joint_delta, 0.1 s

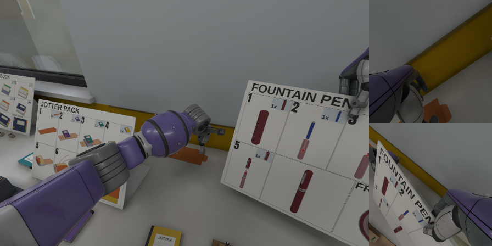R joints 125 34 -76 66 92 -107 29, 535 -196 366, -50 0 -87, 86 11 -50, 0, tips 18 41 123, 19 54 125, 2 49 125, -11 44 119. L joints 82 19 -59 61 36 -63 38, 683 119 68, 0 -1 -100, -100 0 0, 34, tips 15 -13 109, 15 -80 110, 6 -44 74, -10 -41 66. Torso joints 477. Base. Head 19 33. Camera 148 28 528, 80 27 -54, 32 -95 0

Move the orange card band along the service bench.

R500499500498501499499501t492531482i500479489m503490494r500499499 L496496486482502521495501t500500500i500500500m500500499r500501500 B500500500
